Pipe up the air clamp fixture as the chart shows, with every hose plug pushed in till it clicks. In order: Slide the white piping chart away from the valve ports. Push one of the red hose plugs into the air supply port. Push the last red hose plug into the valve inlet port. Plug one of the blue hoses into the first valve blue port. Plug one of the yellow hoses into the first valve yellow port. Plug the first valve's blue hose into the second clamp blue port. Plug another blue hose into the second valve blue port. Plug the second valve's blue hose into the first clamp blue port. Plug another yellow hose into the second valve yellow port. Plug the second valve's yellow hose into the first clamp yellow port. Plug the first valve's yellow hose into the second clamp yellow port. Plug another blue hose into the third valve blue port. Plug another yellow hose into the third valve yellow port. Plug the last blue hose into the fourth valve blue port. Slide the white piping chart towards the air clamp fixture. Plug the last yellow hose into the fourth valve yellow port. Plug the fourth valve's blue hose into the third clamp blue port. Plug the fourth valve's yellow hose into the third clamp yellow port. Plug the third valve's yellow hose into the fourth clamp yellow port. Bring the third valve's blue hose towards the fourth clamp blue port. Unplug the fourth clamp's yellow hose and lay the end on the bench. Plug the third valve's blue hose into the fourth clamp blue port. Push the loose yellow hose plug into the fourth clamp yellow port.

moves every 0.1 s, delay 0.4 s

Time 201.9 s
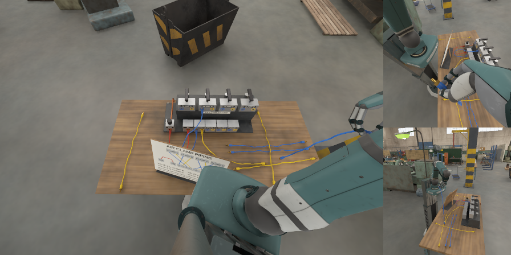C564 R632597295508571430416543534008t515535624i522560625m504556626e585539269 E523563

hold
hold
hold
hold
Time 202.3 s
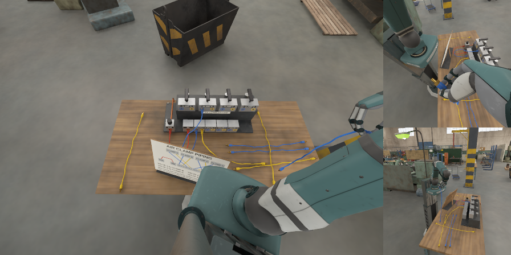C564 R632597295508571430416543534008t515535624i522560625m504556626e585539269 E523563

hold
hold
hold
hold
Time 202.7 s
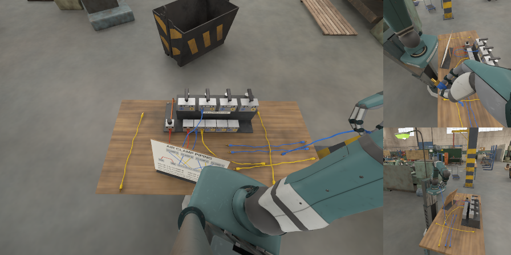C564 R632597295508571430416543534008t515535624i522560625m504556626e585539269 E523563

hold
hold
hold
hold
